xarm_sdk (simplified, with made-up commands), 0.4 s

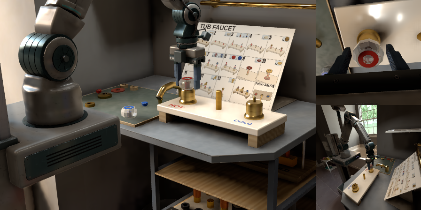R 534 -50 123, 0 0 -100, -2 -100 0, 66. Base. Camera -557 -961 496, 69 66 -30, 68 -73 -4
arm.set_servo_cartesian([534.3, -50.0, 123.0, -180.0, 0.1, -1.2])
arm.set_gripper_position(510)
base.move(0.0, 0.0, 0.0)

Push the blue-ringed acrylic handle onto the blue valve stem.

arm.set_servo_cartesian([516.5, -27.5, 162.7, -179.9, 0.2, 0.2])
arm.set_gripper_position(527)
base.move(-0.1, 0.0, 0.0)
